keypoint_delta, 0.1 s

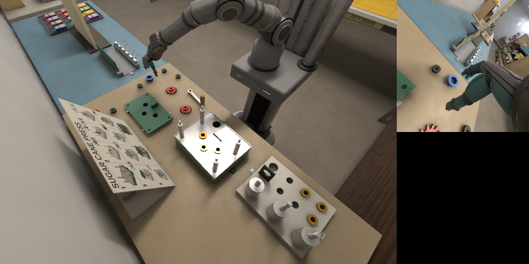R -248 611 784, 1 100 0, -69 0 72, 72, tips 12 -3 105, 18 81 106, 3 81 106. Base. Camera 718, 0 83 55, 100 1 0

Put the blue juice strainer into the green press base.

R469533547493501494503501504t500500500i500500500m500500500 B500500500
